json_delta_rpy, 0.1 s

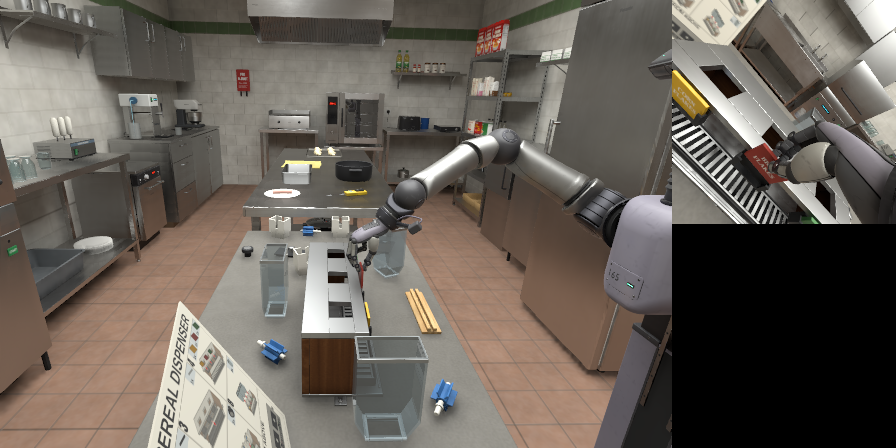R 641 -144 178, 5 4 -100, 100 2 5, 0, tips 13 34 105, 20 47 105, 6 46 105, -9 36 47. Base. Camera 740 656 563, -4 -94 -33, -100 4 2

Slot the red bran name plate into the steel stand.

{}
